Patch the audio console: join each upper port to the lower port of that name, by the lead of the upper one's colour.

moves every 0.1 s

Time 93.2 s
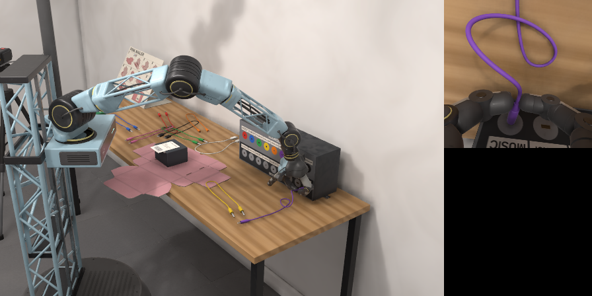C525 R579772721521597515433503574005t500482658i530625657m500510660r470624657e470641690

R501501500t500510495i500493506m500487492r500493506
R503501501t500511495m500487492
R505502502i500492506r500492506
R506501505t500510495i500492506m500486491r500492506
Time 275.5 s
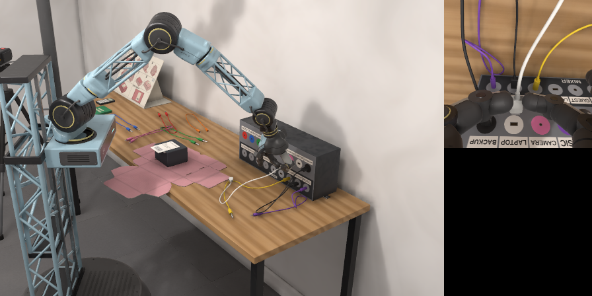C525 R562744723528593524440497580010t500482658i530594676m500515662r470595676e453606704

R513501508501499500500
R515501510502499500500
R515501510
R512500507
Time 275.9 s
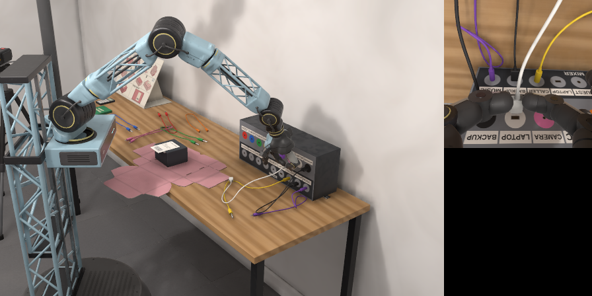C525 R568745726527593526439495579010t500482658i530594676m500515662r470595676e457610704

R508500506501499499500
hold
hold
hold
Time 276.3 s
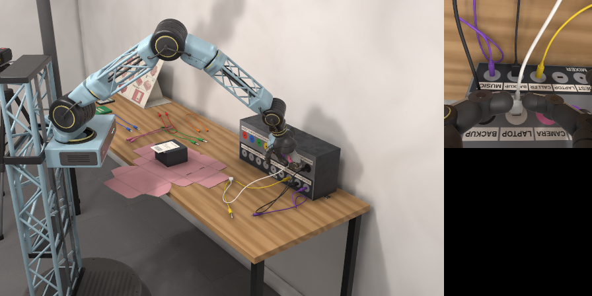C525 R570745728527592527438495579010t500482658i530594676m500515662r470595676e458612704

hold
hold
R500500500
R500500501
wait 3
R501501501
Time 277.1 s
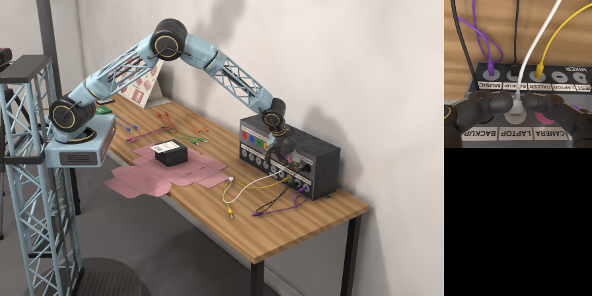C525 R570745728528592527438495579010t500482658i530594676m500515662r470595676e458612704

R502502502
R504502503
R504502503
R504503503t500518488m500467474
